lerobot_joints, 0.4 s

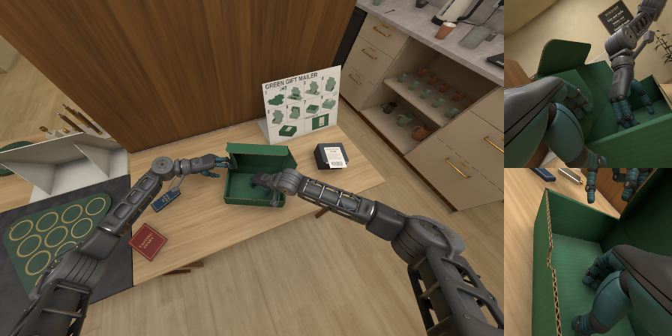R joints 54 35 -82 94 52 -44 13, 524 -36 797, 0 0 -100, 63 78 0, 50, tips 15 14 125, 24 79 125, 6 79 125, -10 40 66. L joints 32 39 -41 80 124 -51 -83, 570 118 890, 17 -61 -77, -21 74 -63, 68, tips 15 -4 124, 25 -89 125, 6 -87 125, -10 -40 66. Torso joints 357. Base. Head 0 60. Camera 228 0 1505, 50 0 -87, 0 -100 0
{"right_j1.pos": 54.2, "right_j2.pos": 35.1, "right_j3.pos": -81.5, "right_j4.pos": 94.4, "right_j5.pos": 52.4, "right_j6.pos": -43.6, "right_j7.pos": 12.7, "right_grip.pos": 52, "right_thumb_x.pos": 14.7, "right_thumb_y.pos": 14.1, "right_thumb_z.pos": 124.7, "right_index_x.pos": 23.7, "right_index_y.pos": 78.7, "right_index_z.pos": 125.4, "right_middle_x.pos": 6.0, "right_middle_y.pos": 78.9, "right_middle_z.pos": 125.3, "right_ring_x.pos": -10.3, "right_ring_y.pos": 40.4, "right_ring_z.pos": 66.1, "left_j1.pos": 31.7, "left_j2.pos": 38.9, "left_j3.pos": -41.0, "left_j4.pos": 80.3, "left_j5.pos": 124.1, "left_j6.pos": -51.4, "left_j7.pos": -83.4, "left_grip.pos": 71, "left_thumb_x.pos": 14.7, "left_thumb_y.pos": -4.4, "left_thumb_z.pos": 124.2, "left_index_x.pos": 25.0, "left_index_y.pos": -88.7, "left_index_z.pos": 125.2, "left_middle_x.pos": 5.6, "left_middle_y.pos": -86.7, "left_middle_z.pos": 124.9, "left_ring_x.pos": -10.3, "left_ring_y.pos": -40.0, "left_ring_z.pos": 65.7, "t1.pos": 357.1, "forward.pos": 0.0, "left.pos": 0.0, "turn_left.pos": 0.0, "pan.pos": 0.0, "tilt.pos": 60.0}

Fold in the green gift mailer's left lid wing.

{"right_j1.pos": 54.1, "right_j2.pos": 35.2, "right_j3.pos": -81.3, "right_j4.pos": 94.6, "right_j5.pos": 52.0, "right_j6.pos": -43.6, "right_j7.pos": 12.9, "right_grip.pos": 56, "right_thumb_x.pos": 17.7, "right_thumb_y.pos": 14.1, "right_thumb_z.pos": 124.5, "right_index_x.pos": 23.7, "right_index_y.pos": 78.8, "right_index_z.pos": 125.4, "right_middle_x.pos": 6.0, "right_middle_y.pos": 84.1, "right_middle_z.pos": 126.4, "right_ring_x.pos": -10.3, "right_ring_y.pos": 40.4, "right_ring_z.pos": 66.2, "left_j1.pos": 32.0, "left_j2.pos": 38.9, "left_j3.pos": -41.2, "left_j4.pos": 80.4, "left_j5.pos": 123.9, "left_j6.pos": -51.4, "left_j7.pos": -83.2, "left_grip.pos": 73, "left_thumb_x.pos": 14.8, "left_thumb_y.pos": -4.4, "left_thumb_z.pos": 124.2, "left_index_x.pos": 23.9, "left_index_y.pos": -89.7, "left_index_z.pos": 125.2, "left_middle_x.pos": 6.9, "left_middle_y.pos": -91.3, "left_middle_z.pos": 125.9, "left_ring_x.pos": -10.3, "left_ring_y.pos": -40.0, "left_ring_z.pos": 65.6, "t1.pos": 356.3, "forward.pos": 0.0, "left.pos": 0.0, "turn_left.pos": 0.0, "pan.pos": -0.1, "tilt.pos": 60.0}
